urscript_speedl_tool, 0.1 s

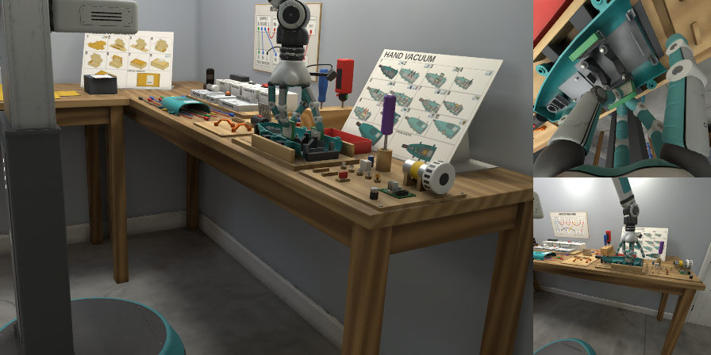R 63 233 1351, 0 100 0, -87 0 -49, 5, tips 0 -10 146, 92 -29 144, 7 9 146, -6 9 147, -90 -29 145. Base. Camera 1179, 1 27 96, 100 -4 0

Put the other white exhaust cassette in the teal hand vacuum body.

speedl(in_tool([-0.011, 0.001, 0.000, 0.00, 0.00, 0.00]), a=5)
rq_move(255)
set_thumb([0.000, 0.000, 0.000])
set_index([0.000, 0.000, 0.000])
set_middle([0.000, 0.000, 0.000])
set_ring([0.000, 0.000, 0.000])
set_little([0.000, 0.000, 0.000])
set_base([0.000, 0.000, 0.00])
